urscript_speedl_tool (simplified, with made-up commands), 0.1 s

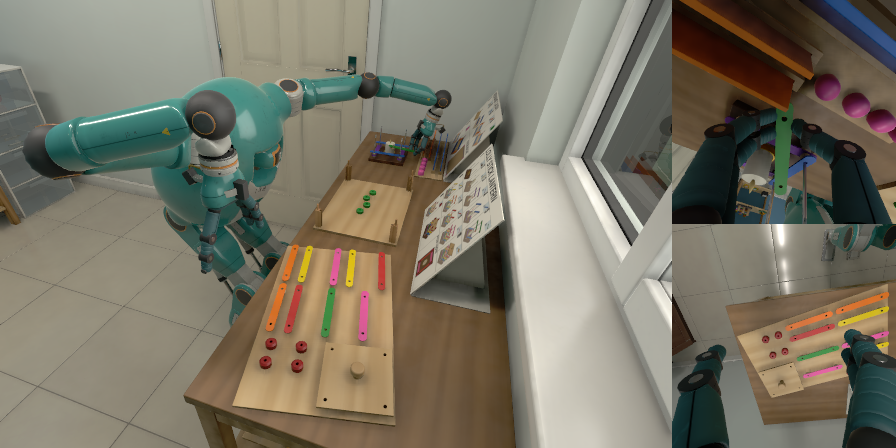R -182 415 537, 0 100 0, 39 0 92, 126, tips 0 -75 146, 12 74 147, -12 74 147. L 355 621 1460, -30 95 9, 13 13 -98, 13, tips 0 16 145, 12 -15 146, -12 -15 147. Base. Camera 666, 2 57 82, 100 -3 0

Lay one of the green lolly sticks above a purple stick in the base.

right: speedl(in_tool([0.000, 0.000, 0.000, 0.00, 0.00, 0.00]), a=5)
right: rq_move(0)
right: set_thumb([0.000, 0.000, 0.000])
right: set_index([0.000, 0.000, 0.000])
right: set_middle([0.000, 0.000, 0.000])
left: speedl(in_tool([-0.029, -0.014, -0.102, -0.11, 0.24, 0.00]), a=5)
left: rq_move(255)
left: set_thumb([0.000, 0.000, 0.000])
left: set_index([0.000, 0.000, 0.000])
left: set_middle([0.000, 0.000, 0.000])
set_base([0.000, 0.000, 0.00])
